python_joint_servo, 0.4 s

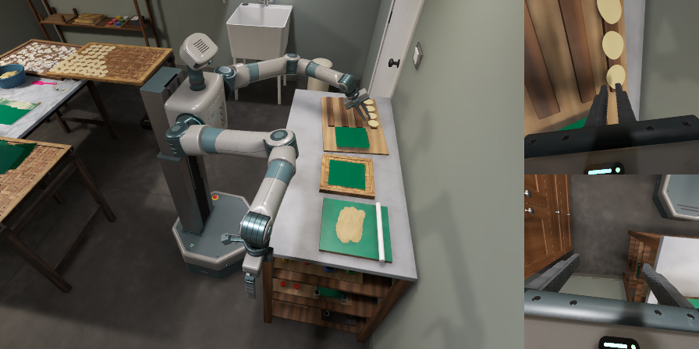R joints 104 4 88 90 76 91 86, 495 -636 1050, 0 0 -100, 0 100 0, 128. L joints 80 54 -81 81 60 -63 -45, 813 472 933, 57 11 -81, 79 17 58, 16. Torso joints 676. Base. Camera 637 -1053 1971, -19 66 -72, 96 26 -1
right.servo_j([1.816, 0.062, 1.534, 1.571, 1.327, 1.591, 1.501])
right.gripper.move(0.128)
left.servo_j([1.398, 0.938, -1.412, 1.417, 1.049, -1.094, -0.786])
left.gripper.move(0.016)
torso.move(0.676)
base.move(0.000, 0.000, 0.000)

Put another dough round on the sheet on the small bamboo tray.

right.servo_j([1.816, 0.062, 1.534, 1.572, 1.327, 1.591, 1.501])
left.servo_j([1.368, 0.945, -1.410, 1.371, 1.054, -1.019, -0.864])
